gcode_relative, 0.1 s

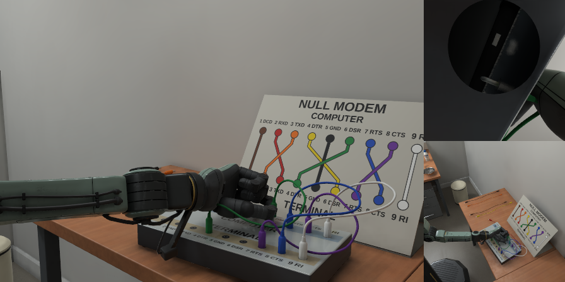R 245 -647 77, -23 -95 -22, 96 -25 9, 0, tips 22 43 128, 26 66 131, 8 54 76, -14 51 67. Base. Camera -465 -399 326, 97 -17 -17, -17 -99 0

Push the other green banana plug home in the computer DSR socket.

G91 G1 X0.3 Y0.5 Z-1.1
